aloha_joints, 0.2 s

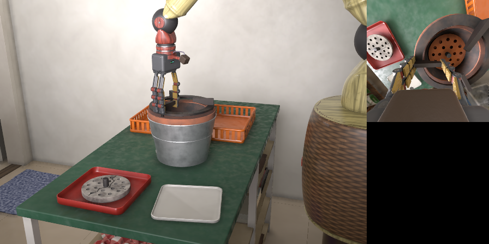R joints -6 27 26 83 0 44 15, 658 65 219, 0 0 -100, -15 -99 0, 73. Torso joints 293. Base. Camera -41 1164 611, 47 -82 -33, -87 -50 -2
[-0.104, 0.468, 0.451, 1.446, -0.006, 0.767, 0.257, 0.55, 0.293, 0.000, 0.000, 0.000]

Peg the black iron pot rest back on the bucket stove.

[-0.112, 0.479, 0.454, 1.440, -0.036, 0.764, 0.286, 0.48, 0.294, 0.000, 0.000, 0.000]
